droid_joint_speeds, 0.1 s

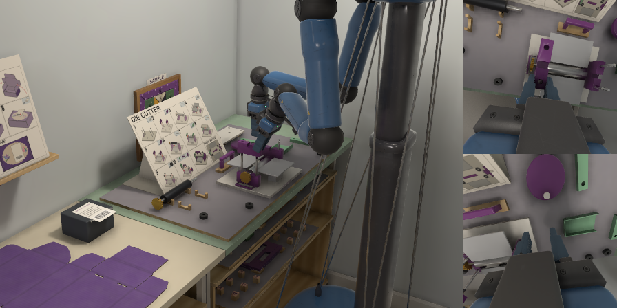R joints -9 3 97 0 -99 9, 449 -157 124, 0 0 -100, 0 -100 0, 38. L joints -43 -26 128 -16 -84 42, 311 87 177, 41 0 -91, 0 -100 0, 21. Torso joints 830. Base. Camera -625 1845 1001, 47 -79 -39, -86 -52 1

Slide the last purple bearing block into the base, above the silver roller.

[0.00, 0.00, 0.00, 0.00, 0.00, 0.00, 0.59, -0.01, -0.01, -0.08, -0.01, 0.09, 0.03, 1.00, 0.000, 0.000, 0.000, 0.00]
